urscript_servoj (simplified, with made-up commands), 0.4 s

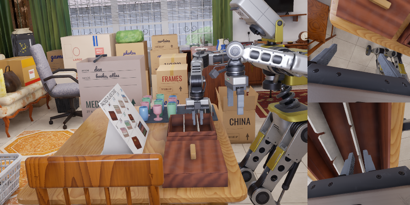R joints 88 5 -102 82 -90 77 -3, 431 41 829, 0 0 -100, -98 17 0, 24. L joints 124 82 -108 97 -83 105 -166, 377 460 1012, 0 0 -100, -3 -100 0, 110. Torso joints 363. Base. Camera 763 1634 1354, -7 -97 -25, -99 9 -6
right: servoj([1.5318, 0.0889, -1.7858, 1.4271, -1.5765, 1.3464, -0.0523])
right: rq_move(199)
left: servoj([2.1672, 1.4291, -1.8936, 1.6980, -1.4570, 1.8263, -2.8978])
left: rq_move(0)
set_torso([0.363])
set_base([0.000, 0.000, 0.0000])

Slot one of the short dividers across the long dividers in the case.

right: servoj([1.6417, 0.2435, -1.7239, 1.6180, -1.5054, 1.4310, -0.0310])
left: servoj([2.1647, 1.4305, -1.8954, 1.7004, -1.4585, 1.8225, -2.8971])
set_torso([0.364])
set_base([0.000, 0.000, 0.0002])
